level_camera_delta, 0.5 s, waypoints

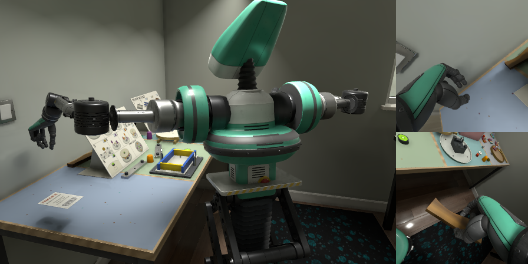R 331 412 1339, 7 98 -17, -34 18 92, 18, tips 15 24 124, 15 69 125, 6 45 63, -10 42 56, -22 42 51. L -617 374 1042, -1 100 0, 93 1 -36, 22, tips 15 -28 125, 23 -66 126, 6 -66 125, -10 -40 66, -21 -39 60. Base. Camera 546, 0 29 96, 100 0 0

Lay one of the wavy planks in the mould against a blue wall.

R307501442489448493485t501517496i503483496m500500500r500500500l501499500 L500500500500500500501t500500500i500500500m500500500r500500499l500500500 B500500500
